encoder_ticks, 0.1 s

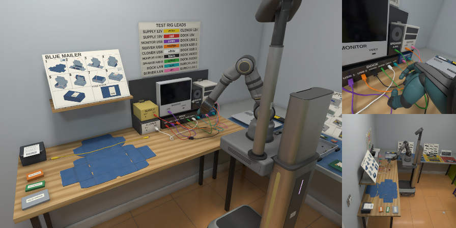R joints -41 20 -8 129 90 -38 7, 470 137 136, 51 27 -82, 48 -88 1, 18, tips 14 18 91, 14 60 92, 5 37 62. Torso joints 580. Base. Camera -639 969 753, 80 -45 -40, -50 -87 -1
1577,2276,1960,3521,3075,1616,2129,18,14,18,91,14,60,92,5,37,62,580,0,0,2048

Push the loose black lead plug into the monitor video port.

1522,2344,1978,3582,2890,1608,2339,18,14,18,91,14,61,92,5,37,61,579,0,0,2048
